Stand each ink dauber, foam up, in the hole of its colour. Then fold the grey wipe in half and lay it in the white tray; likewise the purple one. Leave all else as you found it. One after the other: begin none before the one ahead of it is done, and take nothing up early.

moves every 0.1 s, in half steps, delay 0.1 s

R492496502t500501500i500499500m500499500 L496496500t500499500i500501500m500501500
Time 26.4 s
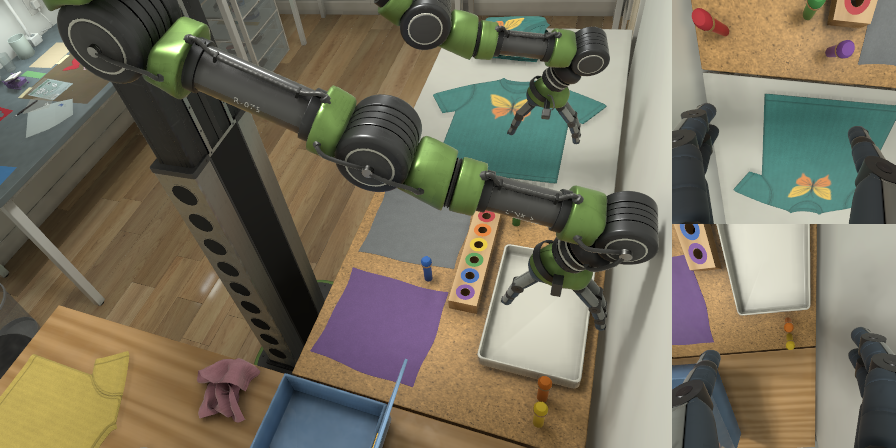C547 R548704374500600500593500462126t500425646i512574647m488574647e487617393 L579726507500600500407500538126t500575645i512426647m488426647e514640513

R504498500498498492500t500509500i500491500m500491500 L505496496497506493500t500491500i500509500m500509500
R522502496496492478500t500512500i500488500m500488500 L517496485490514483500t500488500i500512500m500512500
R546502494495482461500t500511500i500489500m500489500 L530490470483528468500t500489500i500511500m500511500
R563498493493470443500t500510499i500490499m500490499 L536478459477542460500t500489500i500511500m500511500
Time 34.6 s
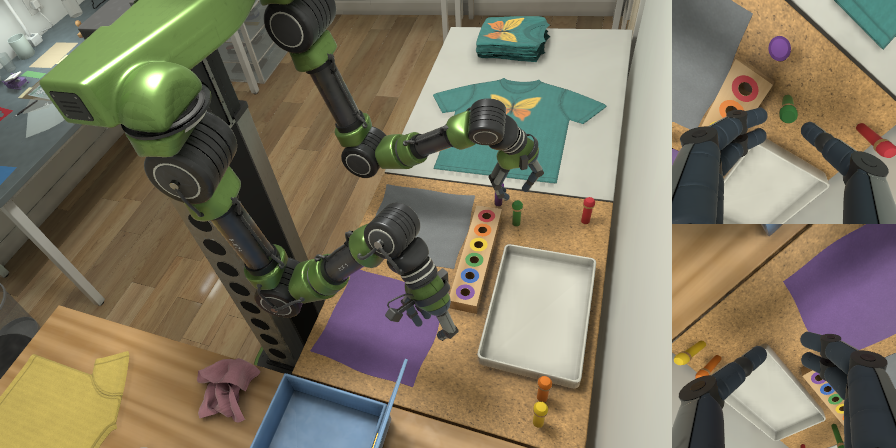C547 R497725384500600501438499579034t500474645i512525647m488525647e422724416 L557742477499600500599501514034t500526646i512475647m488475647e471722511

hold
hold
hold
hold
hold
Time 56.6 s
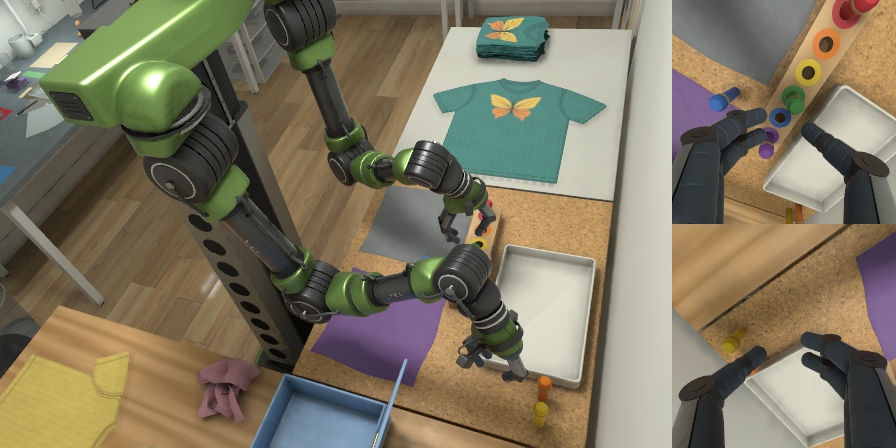C547 R525735363499600500434499575034t500474645i512525647m488525647e441718406 L524735448500600499600500506034t500526645i512475647m488475647e462723506

R585532436498494496500 L525482628502486499500
R568534448 L525482628502486499500
R546534465 L526482629502484499500
R525528484499498498500 L526482629500484500500
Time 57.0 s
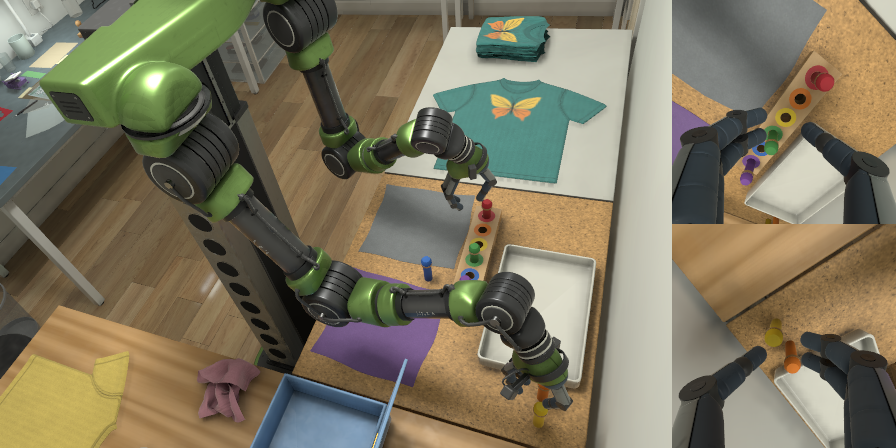C547 R540741352500600500432500573034t500474645i512525647m488525647e453711399 L529731474500600500599500516034t500526645i512475647m488475647e457725517

R508518494 L526482629500484500500
R502506499 L525482628502484499500
L525482628503484501500
L526484625503486501500
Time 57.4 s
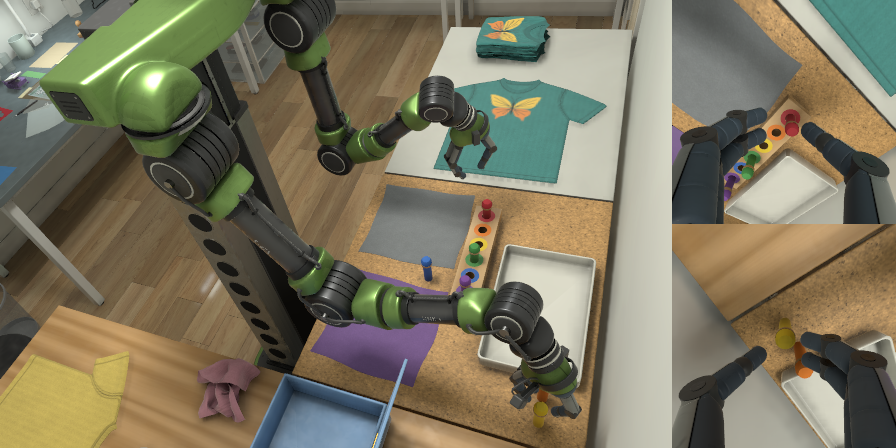C547 R541744351500600500432500573034t500474645i512525647m488525647e454711399 L534728496500600499597500526034t500526645i512475647m488475647e454725520

L524484621502486499500
L521486605502488499500
L514488582502490499500
L509492553
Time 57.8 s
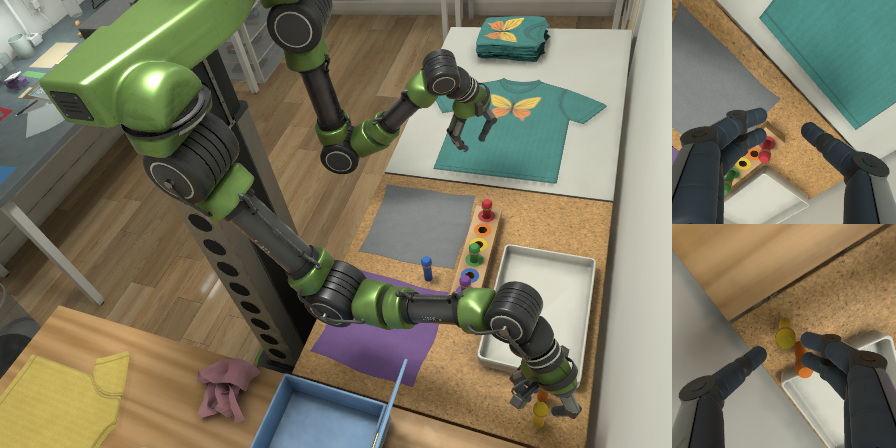C547 R541744351500600500432500573034t500474645i512525647m488525647e453711399 L537726513500600500595500532034t500526645i512475647m488475647e455725521

L504494527
hold
hold
hold
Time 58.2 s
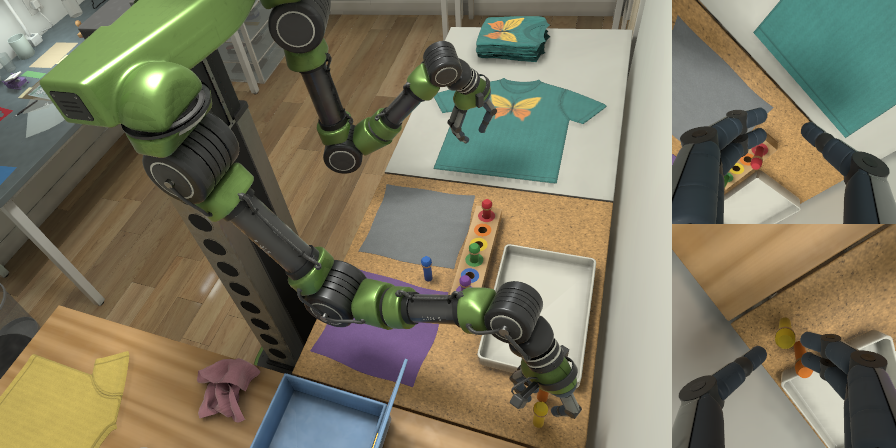C547 R541744351500600500432500573034t500474645i512525647m488525647e453711399 L538725518500600500594500534034t500526645i512475647m488475647e456725521

hold
hold
hold
R496496502
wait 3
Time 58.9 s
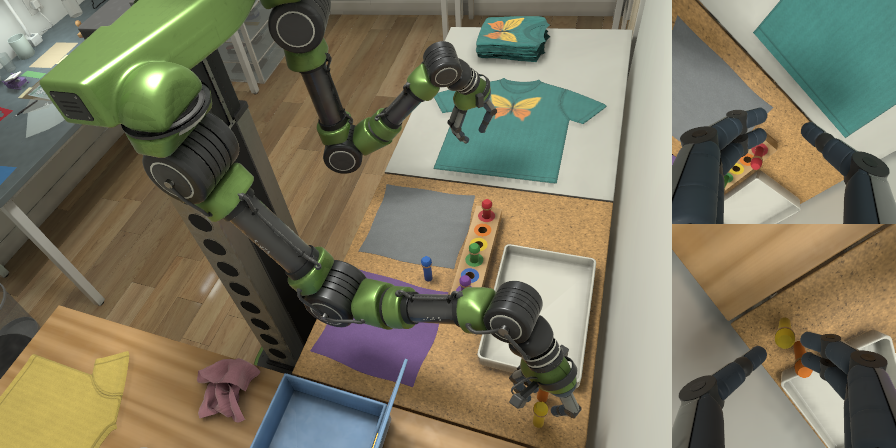C547 R541743351500600500432500573034t500474645i512525647m488525647e453711399 L539725518500600500594500534034t500526645i512475647m488475647e456725521

R498514501
R498532501
R498552501
R498560501t500504500i500496500m500496500
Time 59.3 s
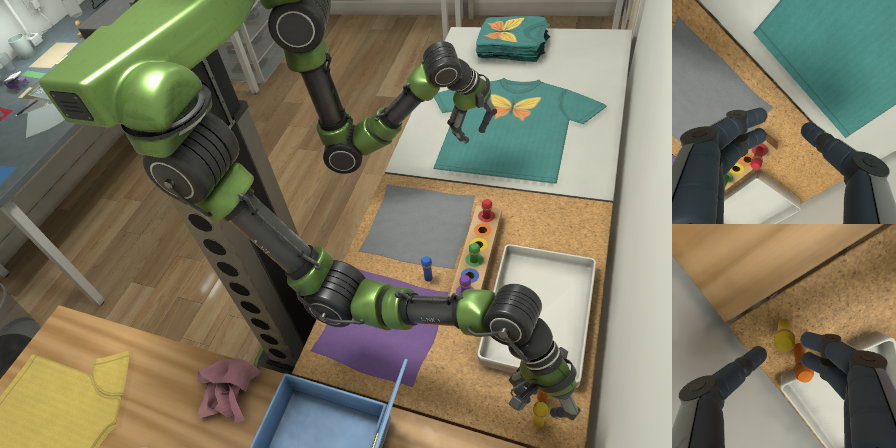C547 R541748351500600500432500573034t500474645i512525647m488525647e452712399 L538725518500600500594500534034t500526645i512475647m488475647e456725521

R498556501i500495500m500495500
R498544501t500505500i500495500m500495500
R498526501t500505500i500495500m500495500
Rt500504500i500495500m500495500
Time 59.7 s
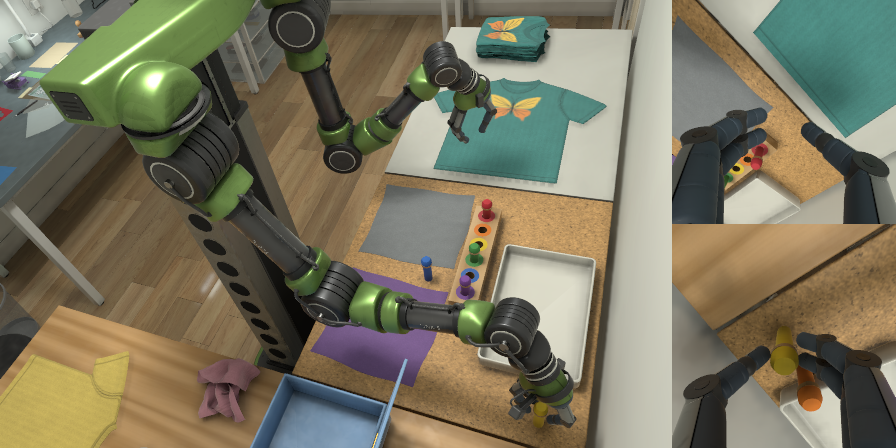C547 R541756351500600500432500573025t500478645i512520647m488520647e451713400 L538725518500600500594500534034t500526645i512475647m488475647e456725521

Rt500505500i500495500m500495500
Rt500504500i500495500m500495500
Rt500504500i500495500m500495500
Rt500505500i500495500m500495500
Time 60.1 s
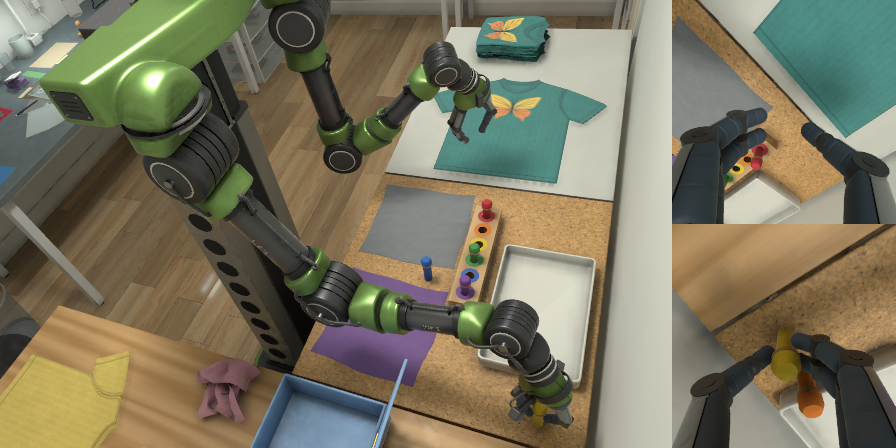C547 R541757351500600500432500573015t500483645i512515647m488515647e451713400 L538725518500600500594500534034t500526645i512475647m488475647e456725521

Rt500499500i500499500m500494500
Rt500503499i500497499m500497499
Rt500507497i500494497m500495497
R499496498t500509496
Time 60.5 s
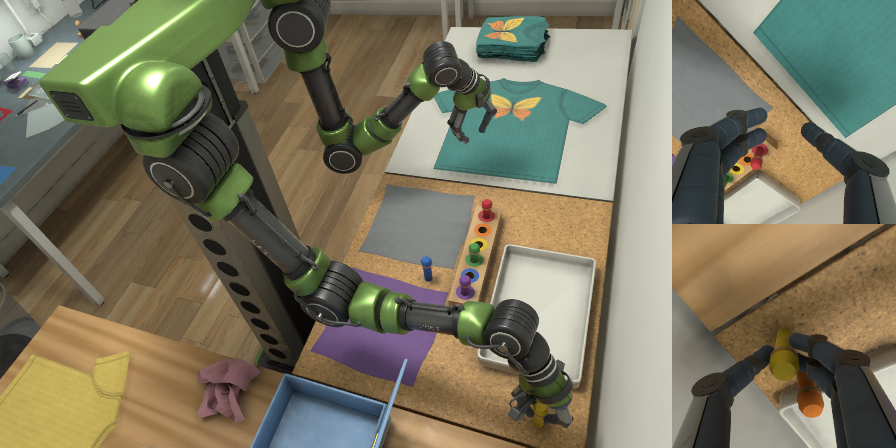C547 R541757351500600500432500573013t500483646i512513647m488512647e451713400 L538725518500600500594500534034t500526645i512475647m488475647e456725521

R499478498t500508497
R498454501t500508497i500494498m500494498
R498420501
R497394504m500493498
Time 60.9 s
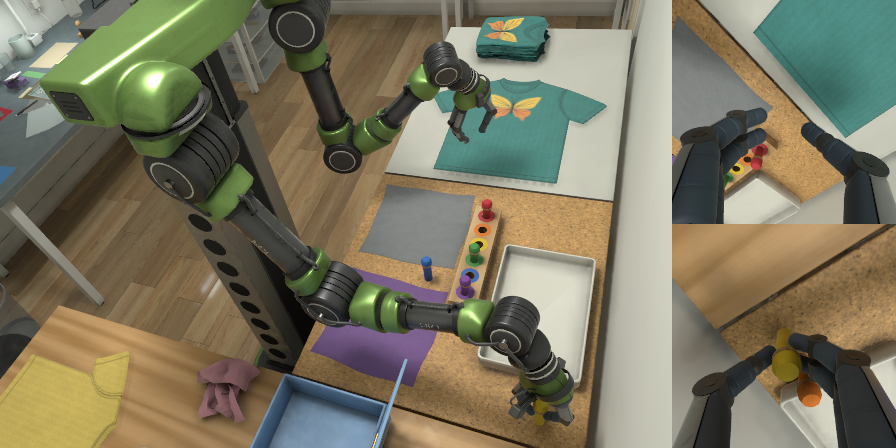C547 R541753351500600500432500573011t500485645i512513646m488513646e451712400 L539725518500600500594500534034t500526645i512475647m488475647e456725521

R497380512i500493498
R497384530
R494416567t500509497i500492497m500492497
R490452602t500510497m500491497
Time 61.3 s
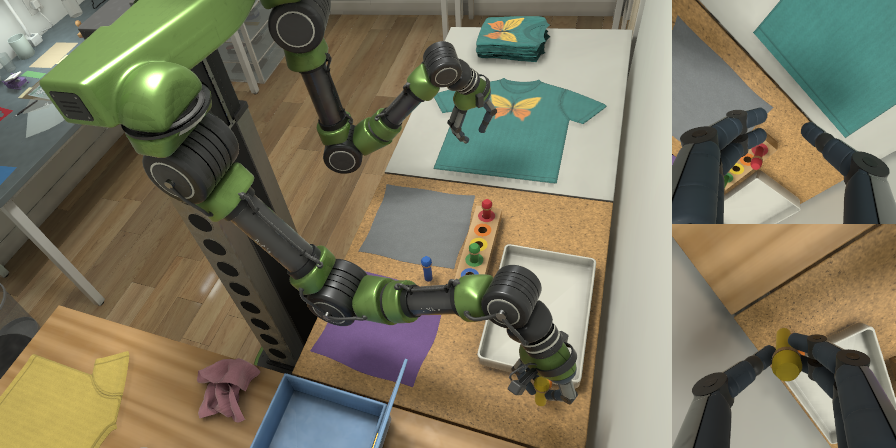C547 R541733354501600500432501573010t500485645i512513647m488513647e455711399 L538725518500600500594500534034t500526645i512475647m488475647e456725521

R486484626
R485494633i500492497
R485498633t500510496
R485500633
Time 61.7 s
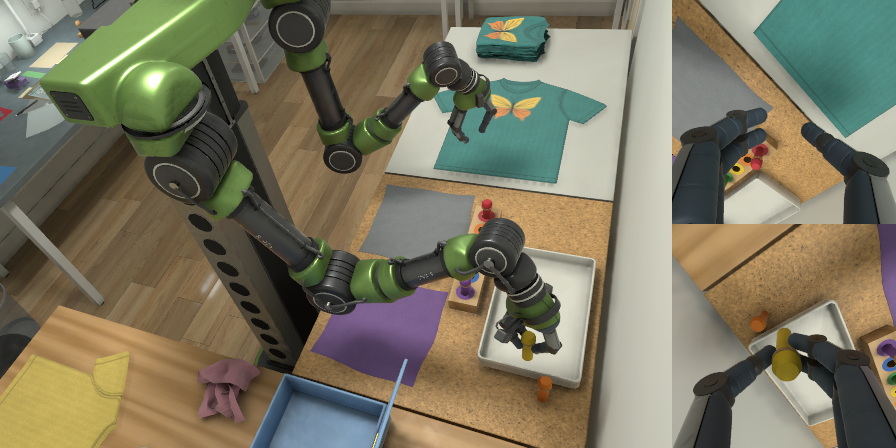C547 R539729378501600499432501573010t500485645i512513647m488512647e452714409 L538725518500600500594500534034t500526645i512475647m488475647e456725521

R487500632
R487500632
R487498632
R485500633
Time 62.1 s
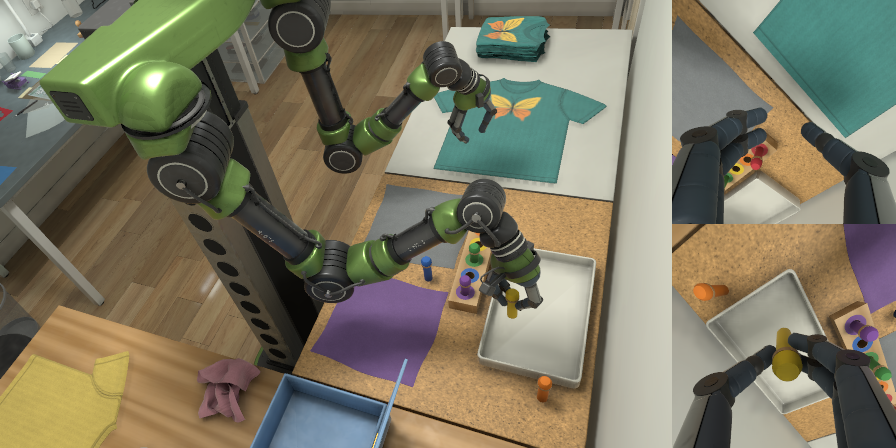C547 R537729398501600499432501573010t500486645i512513647m488513647e450716416 L539725518500600500594500534034t500526645i512475647m488475647e456725521

R485498633
R487498632
R487498632
R487500632
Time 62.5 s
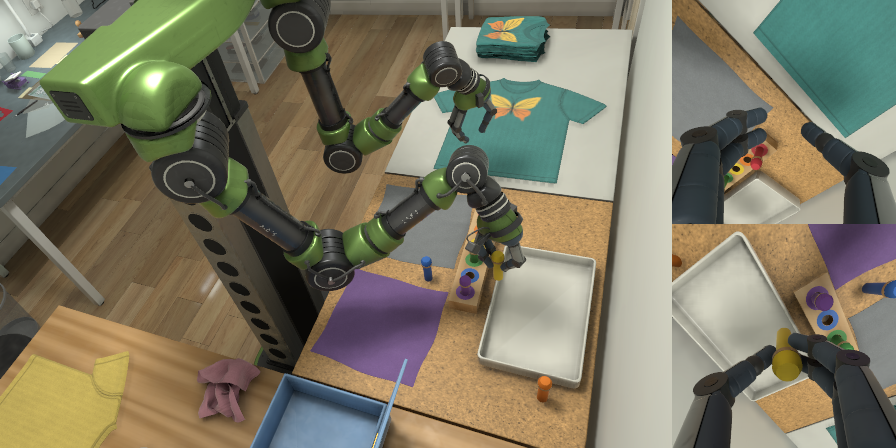C547 R535729425500600499432501573010t500486645i512513647m488513647e448716426 L539725518500600500594500534034t500526645i512475647m488475647e456725521

R485500633
R486500630
R487512619
R489526603
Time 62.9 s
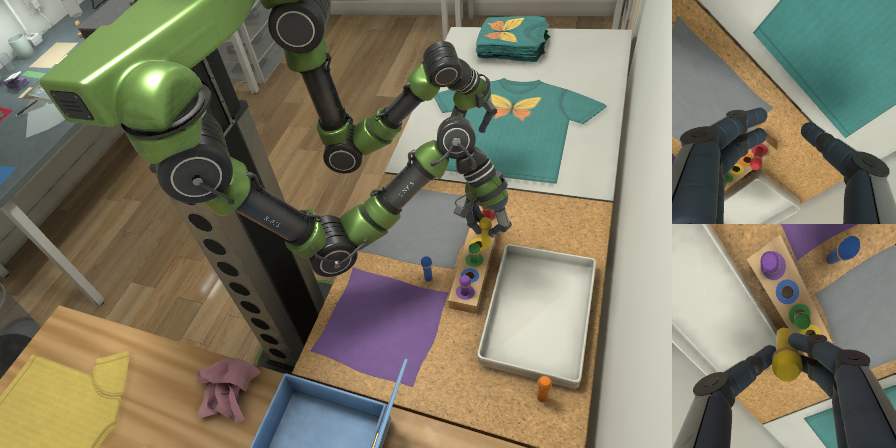C547 R533730445500600499432501573010t500486645i512513647m488513647e449715432 L539725519500600500594500534034t500526645i512475647m488475647e456725521

R491554570
R493572541
R495576513
R497562504
